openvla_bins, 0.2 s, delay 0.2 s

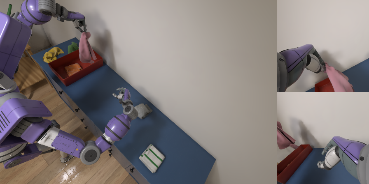R -152 0 931, -81 -17 57, 50 -70 51, 16, tips 15 25 124, 15 69 125, 6 44 74, -10 40 66. L -334 -375 837, 6 47 88, -69 66 -31, 0, tips 11 -39 125, 17 -52 126, 6 -45 63, -10 -43 56. Base. Camera 1000, 16 -53 -83

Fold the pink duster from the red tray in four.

125 124 127 131 125 138 43 128 128 128 128 128 128 128 128 128 128 128 128 134 141 122 124 132 126 0 128 128 128 128 128 128 128 128 128 128 128 128 128 128 128
